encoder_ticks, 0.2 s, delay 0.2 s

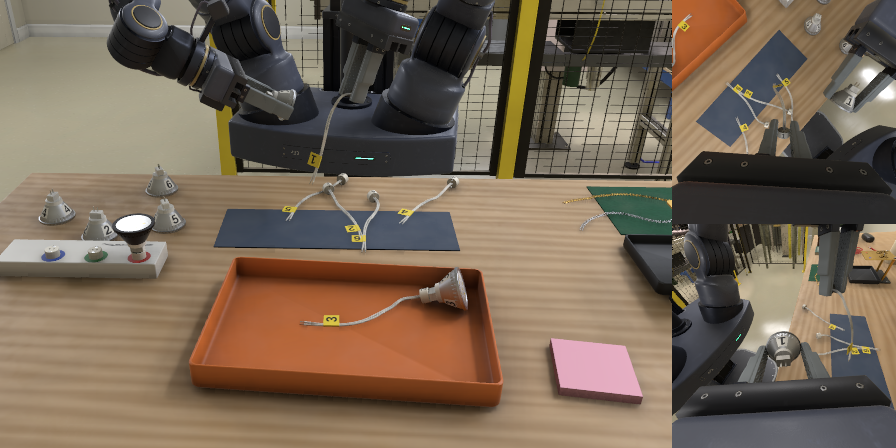R joints 8 35 14 95 30 75 61, 415 -39 132, -36 79 -50, 91 42 0, 48. L joints -7 18 16 98 -12 59 -17, 452 79 172, 14 -29 -95, -69 -71 12, 16. Torso joints 409. Camera 1336 219 450, -86 -16 -48, -18 98 0
2134,2445,2205,3124,2390,2903,2738,48,1968,2249,2232,3161,1907,2724,1858,16,409

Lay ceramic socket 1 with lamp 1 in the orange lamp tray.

2114,2445,2212,3143,2401,2872,2746,38,1962,2285,2286,3084,1926,2710,1719,0,409
